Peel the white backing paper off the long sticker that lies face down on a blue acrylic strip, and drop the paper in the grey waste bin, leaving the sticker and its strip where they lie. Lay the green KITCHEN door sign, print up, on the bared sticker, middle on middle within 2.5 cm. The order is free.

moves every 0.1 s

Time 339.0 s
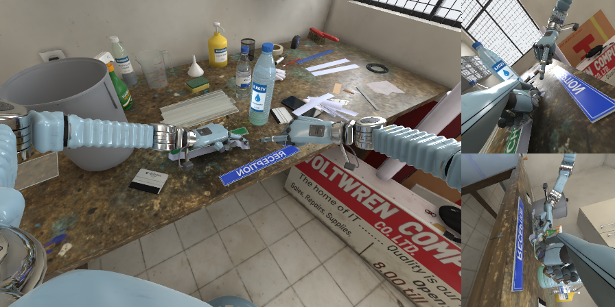C549 R547622371494581559402486510000t535619586i532666627m506562569r491558563l479558557e596556279 L497630366512599509419515444000t535381586i532334627m506437569r491442563l479442556e407552306 E517549

R469508490
R472508493
R480508496
R489507499
R495504500
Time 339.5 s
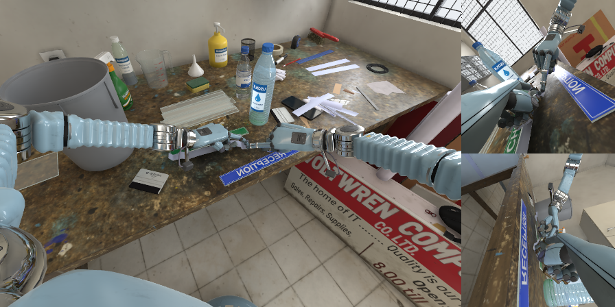C549 R536626369495581559402486510000t535619586i532666627m506562569r491558563l479558557e596558279 L497630366512599509419515443000t535381586i532334627m506437569r491442563l479442556e407552306 E517549

hold
hold
hold
R500502500
R500503500
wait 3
R500500500
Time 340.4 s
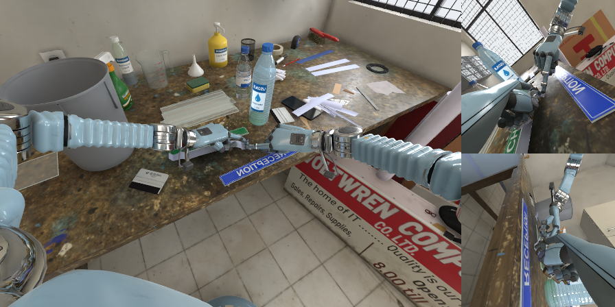C549 R536627369494581559402486510000t535619586i532666627m506562569r491558563l479558557e595559279 L497630366512599509419515444000t535381586i532334627m506437569r491442563l479442556e407552306 E517549

R500501500
hold
hold
Ri499500500
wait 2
R500501500
hold
R500501499
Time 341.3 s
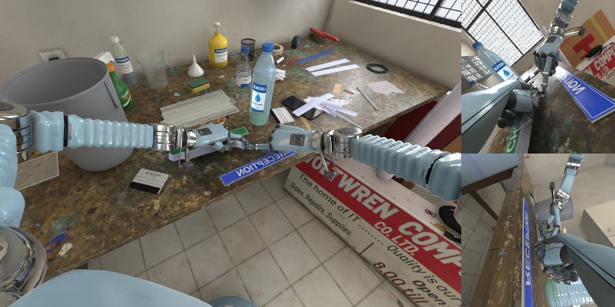C549 R536628369495581559402486510000t535619586i531667627m506562569r491558563l479558557e594560279 L497630366512599509419515443000t535381586i532334627m506437569r491442563l479442556e407552306 E517549

Ri501500500
hold
hold
R500498500
R500497500
hold
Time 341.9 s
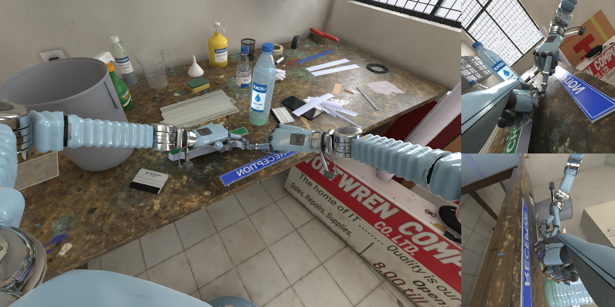C549 R535627369494581559402486510000t535619586i532667627m506562569r491558563l479558557e595559279 L497630366512599509419515444000t535381586i532334627m506437569r491442563l479442556e407552306 E517549

hold
hold
R500498500
R500497499
R500497499
hold
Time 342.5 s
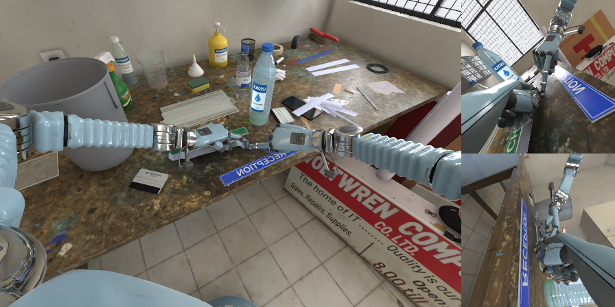C549 R536626369495581559402486510000t535619586i532667627m506562569r491558563l479558557e595559279 L497630366512599509419515444000t535381586i532334627m506437569r491442563l479442556e407552306 E517549

hold
hold
R500498500
R501496500
hold
R500499499
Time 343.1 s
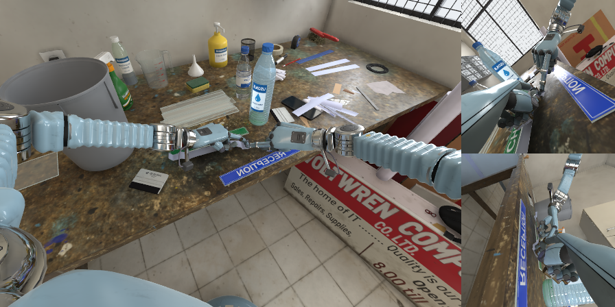C549 R536625369495581559402486510000t535619586i532667627m506562569r491558563l479558557e596558279 L497630366512599509419515444000t535381586i532334627m506437569r491442563l479442556e407552306 E517549

hold
hold
R506496500
R513492500
R525491503
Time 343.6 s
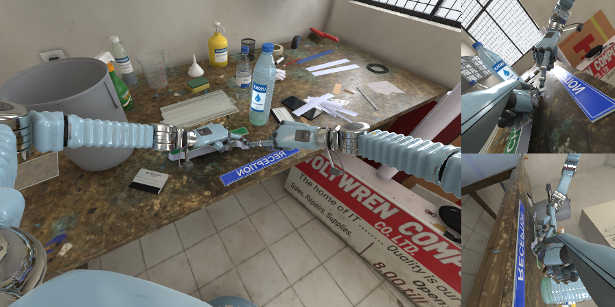C549 R540623369494581559402486510000t535619586i532667627m506562569r491558563l479558557e597557278 L497630366512599509419515444000t535381586i532334627m506437569r491442563l479442556e407552306 E517549

R533493506
R523496505
R508499502
hold
hold
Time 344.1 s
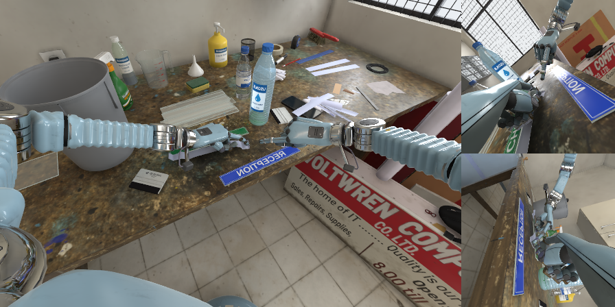C549 R548622371494581559402486510000t535619586i532667627m506562569r491558563l479558557e597556278 L497630366512599509419515444000t535381586i532334627m506437569r491442563l479442556e407552306 E517549

hold
hold
R485503497
R471507495
R471509495
R480509497
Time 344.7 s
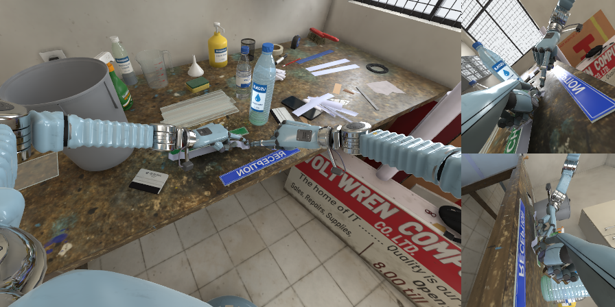C549 R539624369495581559402486510000t535619586i532667627m506562569r491558563l479558557e596557279 L497630366512599509419515443000t535381586i532334627m506437569r491442563l479442556e408552306 E517549

R489508498
R495506499
R499504500
R500503500
hold
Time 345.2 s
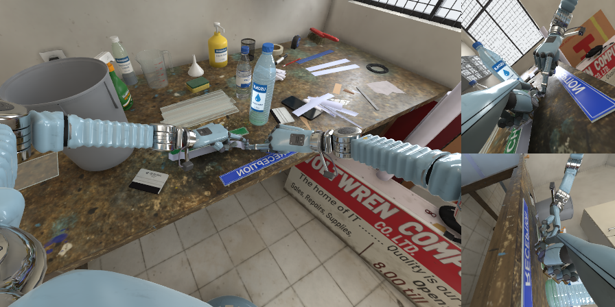C549 R535627369495581559402486510000t535619586i532667627m506562569r491558563l479558557e594560279 L497630366512599509419515444000t535381586i532334627m506437569r491442563l479442556e407552306 E517549

hold
hold
L500497500
Ri499500500 L500495500
L499494500
L499493499
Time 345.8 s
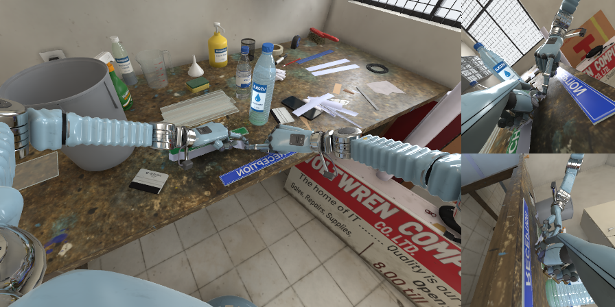C549 R535628369494581559402486510000t535619586i531667627m506562569r491558563l479558557e594560279 L497629366512599509419515443000t535381586i532334627m506437569r491442563l479442556e407551306 E517549

R500500500 L498492498
Ri501500500 L497492497
L498494498
R500500499
hold
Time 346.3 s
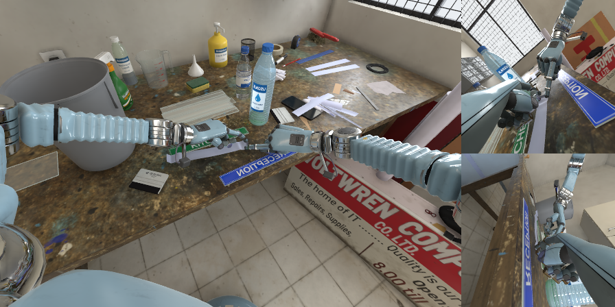C549 R535628369494581559402486510000t535619586i532667627m506562569r491558563l479558557e594560279 L496625365512599509419515443000t535381586i532334627m506437569r491442563l479442556e406548305 E517549

hold
hold
L496501497
Ri500499500 L493502495
L493504496
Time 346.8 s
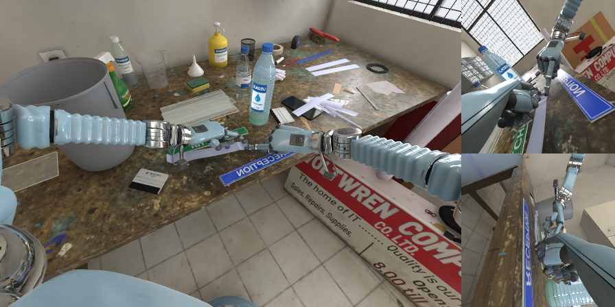C549 R535628369494581559402486510000t535619586i532667627m506562569r491558563l479558557e594560279 L494626364512599509419515443000t535381586i532334627m506437569r491442563l479442556e405548304 E517549

L496507497
L499508499
L500507499
Ri501499501 L500505500
L500504500
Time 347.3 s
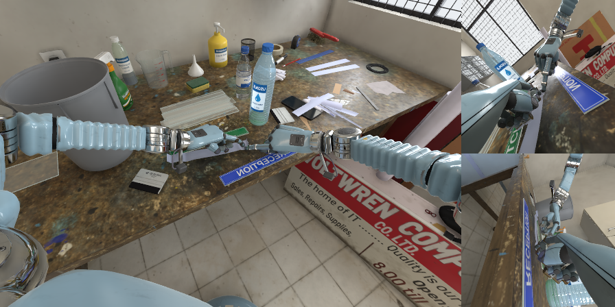C549 R535628369494581559402486510000t535619586i532667627m506562569r491558563l479558557e594560279 L493630364512599509419515444000t535381586i532334627m506437569r491442563l479442556e404551303 E517549

hold
hold
hold
R500498500i500500501
R500496500
R501494500
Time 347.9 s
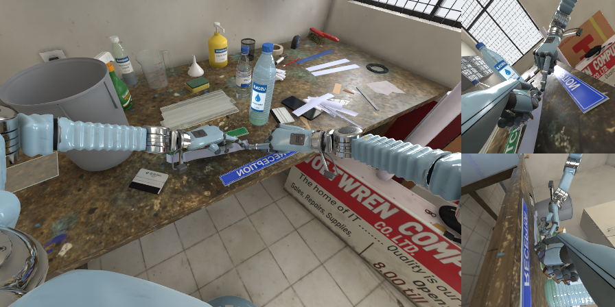C549 R535627369494581559402486510000t535619586i532667628m506562569r491558563l479558557e595559279 L493630363512599509419515444000t535381586i532334627m506437569r491442563l479442556e404552303 E517549

R502493500i500500499
R504492500
R505493500
R503496500
hold
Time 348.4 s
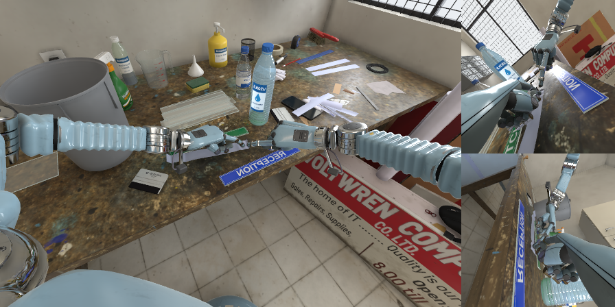C549 R537624369495581559402486510000t535619586i532667627m506562569r491558563l479558557e596557279 L493630363512599509419515444000t535381586i532334627m506437569r491442563l479442556e404552303 E517549

hold
R507500501
R514500503
R516501503
R514503502
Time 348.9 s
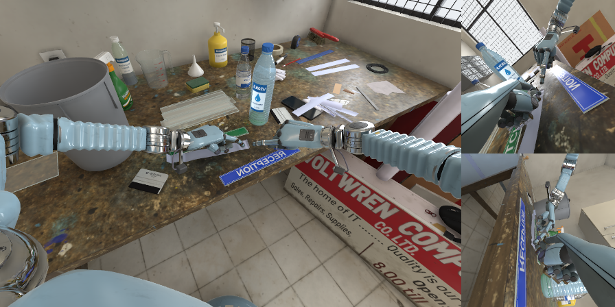C549 R543624370495581559402486510000t535619586i532667627m506562569r491558563l479558557e596557278 L493630363512599509419515444000t535381586i532334627m506437569r491442563l479442556e404552303 E517549

R508503501
hold
hold
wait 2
R499501496496506503500
R498503493491512506500
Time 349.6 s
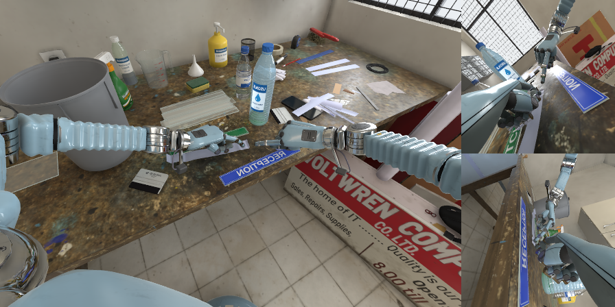C549 R544625370495582557402484514000t535619586i532667627m506562569r491558563l479558557e597558278 L493630363512599509419515444000t535381586i532334627m506437569r491442563l479442556e404552303 E517549

R497504491489514507500 L500500499
R496504491489513507500
R496504491490513507500
R496503491490514507500
R496503491490514506500
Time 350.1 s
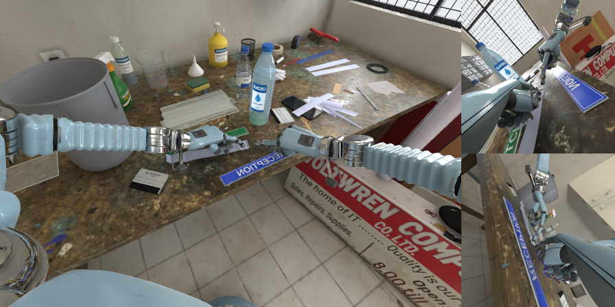C549 R542628364497591540412478543000t535619586i532667627m506562569r491558563l479558557e602557273 L493630363512599509419515444000t535381586i532334627m506437569r491442563l479442556e404552303 E517549

R494502491490514506500
R493502491490515506500
R492501491490515506500
R493500492491515505500
R492500492491514505500
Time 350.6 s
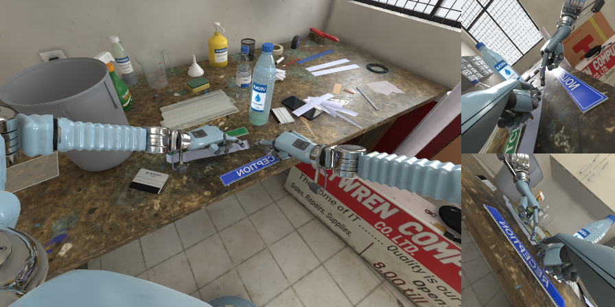C549 R538629359495597524431480570000t535619586i532667627m506562569r491558563l479558557e605555271 L493630363512599509419515444000t535381586i532334627m506437569r491442563l479442556e404552303 E517549

R492500493492512504500
R494500494494510503500
R495500496495508503500
R497500497497506502500
hold
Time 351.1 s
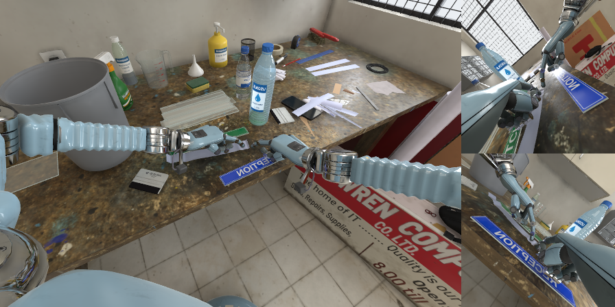C549 R535629356493599514445484582000t535619586i532667627m506562569r491558563l479558557e605555271 L493630363512599509419515444000t535381586i532334627m506437569r491442563l479442556e404552303 E517549

R499500499499500500500
hold
hold
R498500500
R497500500
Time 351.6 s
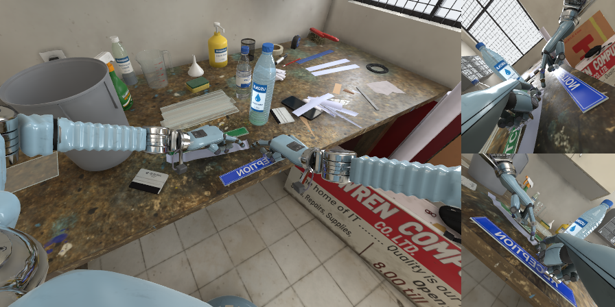C549 R534629356493599513446485583000t535619586i532667627m506562569r491558563l479558557e605555271 L493630363512599509419515444000t535381586i532334627m506437569r491442563l479442556e404552303 E517549

R497500500
R497500500
hold
hold
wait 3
R498500500
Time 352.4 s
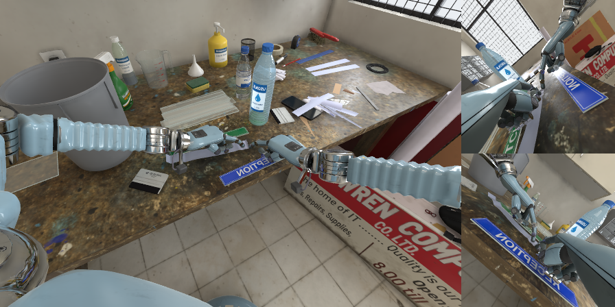C549 R533629356493599513446485583000t535619586i532667627m506562569r491558563l479558557e604555272 L493630363512599509419515443000t535381586i532334627m506437569r491442563l479442556e404552303 E517549

R497500500
hold
hold
hold
L501500500
L502501501
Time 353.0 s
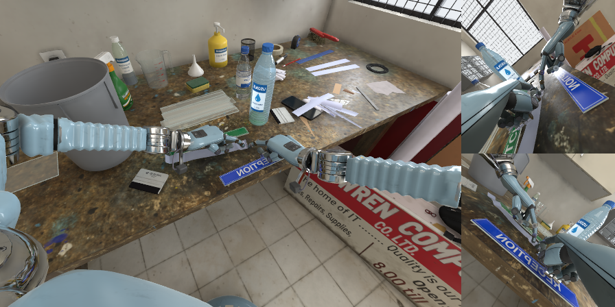C549 R532629356493599513446485583000t535619586i532667627m506562569r491558563l479558557e604556272 L494630363512599509419515444000t535381586i532334627m506437569r491442563l479442556e404552303 E517549

hold
hold
R500500499i500500501
Li499499500
Ri500499501
R498500500
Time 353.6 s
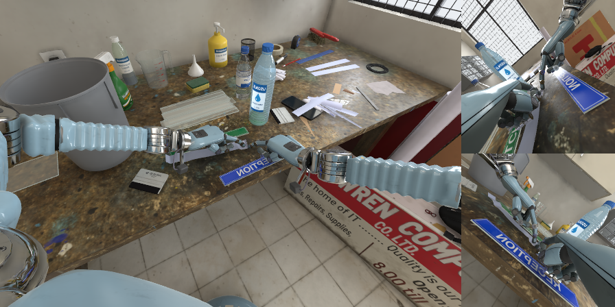C549 R532629356492599513446485583000t535619586i532667627m506562569r491558563l479558557e604556272 L494630364512599509419515444000t535381586i531333627m506437569r491442563l479442556e405552303 E517549

R497500500
Ri500499500
R499500499500500500500 Li501500500
hold
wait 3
R499500499 Li500501500
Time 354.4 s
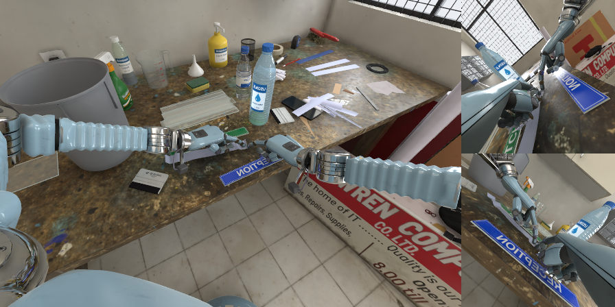C549 R532629356492599513447485583000t535619586i531666627m506562569r491558563l479558557e604556272 L494630364512599509419515443000t535381586i532333627m506437569r491442563l479442556e405552303 E517549

R498499499
R498499500
hold
Li501500500
hold
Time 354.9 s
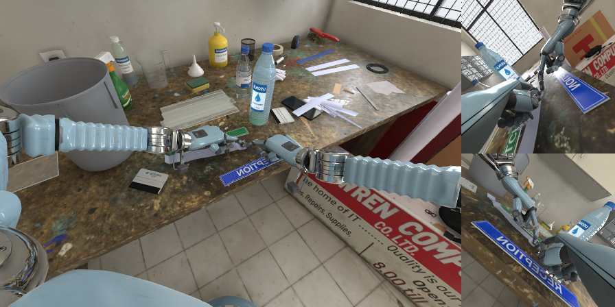C549 R531629356492599513446485583000t535619586i532666627m506562569r491558563l479558557e604556272 L494630364512599509419515443000t535381586i532334627m506437569r491442563l479442556e405552303 E517549

Ri501500500 Li501499500
hold
R502501500
hold
Li500500501
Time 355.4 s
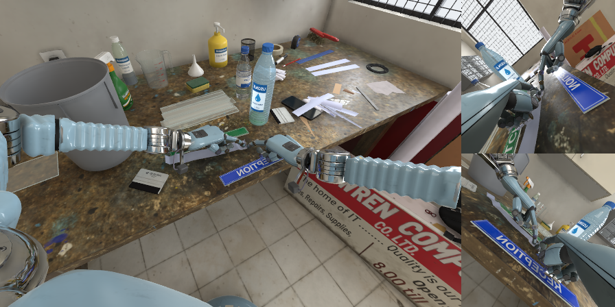C549 R531629356492599513446485583000t535619586i532667627m506562569r491558563l479558557e604556272 L494630364512599509419515443000t535381586i532333627m506437569r491442563l479442556e405552303 E517549

hold
Li499501500
hold
R501500500i499500500
R502500500
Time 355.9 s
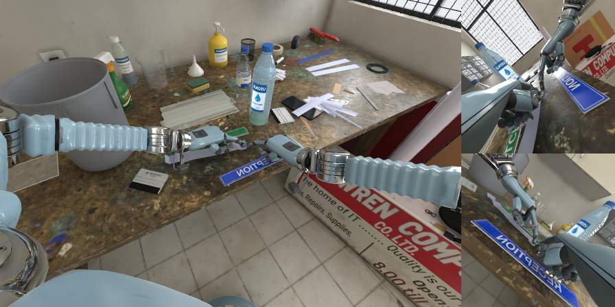C549 R532629356492599513446485583000t535619586i532667627m506562569r491558563l479558557e604556272 L494630364512599509419515444000t535381586i532333627m506437569r491442563l479442556e405552303 E517549

hold
R501500500
hold
hold
R502500500
R503500500
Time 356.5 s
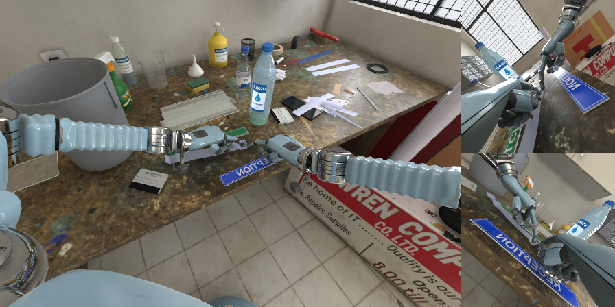C549 R533630356492599513446485583000t535619586i531667627m506562569r491558563l479558557e604556272 L494630364512599509419515444000t535381586i532333627m506437569r491442563l479442556e405552303 E517549

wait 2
Li501501501
hold
R501499500501499500500
R503499502503495498500
R505499505505490496500
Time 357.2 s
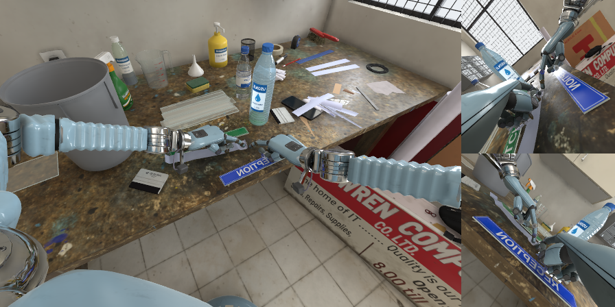C549 R534629357494599515442484580000t535619586i531667627m506562569r491558563l479558557e604555272 L494630364513599509419515444000t535381586i532333627m506437569r491442563l479442556e405552303 E517549

R506498506507488496500
R506498506507488496500 Li499500500
R507498506507488495500
R505498506507487495500
R505498506507488495500
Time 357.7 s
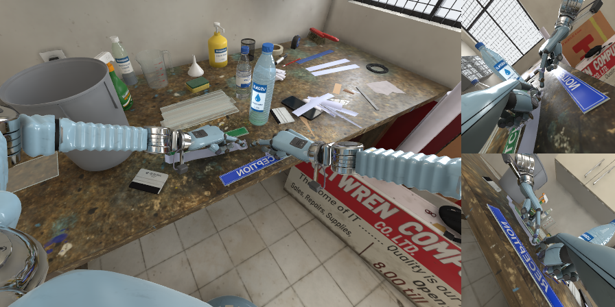C549 R537628361497596528423480561000t535619586i531667627m506562569r491558563l479558557e603553273 L494630364512599509419515444000t535381586i532333627m506437569r491442563l479442556e405552303 E517549

R505498506507488495500 Li500501500
R504498506507488495500
R503498506507488496500
R502497506507488495500
R502497505507488495500
